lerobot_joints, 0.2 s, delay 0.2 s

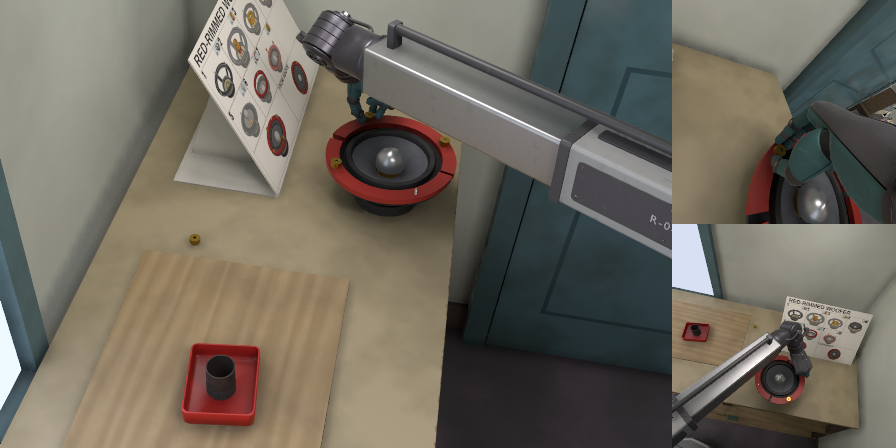R joints 22 85 319 -37 -92 100, 744 -398 115, -1 -1 -100, -52 -86 1, 17, tips 14 32 121, 23 63 122, 7 65 122, -8 28 66, -17 31 57. Torso joints 703. Base. Camera 383 818 1059, 23 -68 -70, -92 -37 7
{"j1.pos": 21.6, "j2.pos": 85.0, "j3.pos": 319.2, "j4.pos": -37.0, "j5.pos": -91.8, "j6.pos": 100.4, "grip.pos": 18, "thumb_x.pos": 14.5, "thumb_y.pos": 32.4, "thumb_z.pos": 121.3, "index_x.pos": 23.4, "index_y.pos": 63.5, "index_z.pos": 122.3, "middle_x.pos": 6.8, "middle_y.pos": 64.7, "middle_z.pos": 122.5, "ring_x.pos": -7.9, "ring_y.pos": 28.2, "ring_z.pos": 66.2, "little_x.pos": -16.7, "little_y.pos": 30.8, "little_z.pos": 57.2, "t1.pos": 703.4, "forward.pos": 0.0, "left.pos": 0.0, "turn_left.pos": 0.0}

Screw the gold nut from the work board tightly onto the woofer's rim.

{"j1.pos": 21.9, "j2.pos": 84.9, "j3.pos": 292.5, "j4.pos": -37.4, "j5.pos": -83.3, "j6.pos": 89.2, "grip.pos": 23, "thumb_x.pos": 14.4, "thumb_y.pos": 29.5, "thumb_z.pos": 121.2, "index_x.pos": 23.4, "index_y.pos": 65.1, "index_z.pos": 122.3, "middle_x.pos": 6.9, "middle_y.pos": 66.0, "middle_z.pos": 122.4, "ring_x.pos": -7.9, "ring_y.pos": 29.7, "ring_z.pos": 71.8, "little_x.pos": -17.9, "little_y.pos": 31.4, "little_z.pos": 64.8, "t1.pos": 703.4, "forward.pos": 0.1, "left.pos": 0.0, "turn_left.pos": 0.0}
